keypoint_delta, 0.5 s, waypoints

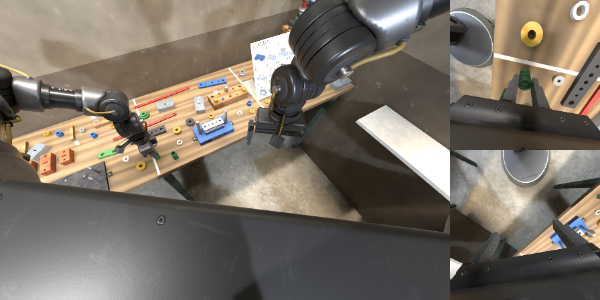R 133 399 246, 0 100 0, -99 0 12, 110. L -330 633 331, 0 100 0, -47 0 88, 25. Base. Camera 697, 0 88 48, 100 0 0

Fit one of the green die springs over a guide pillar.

R500500500 L551415533509501479488501520 B500500500
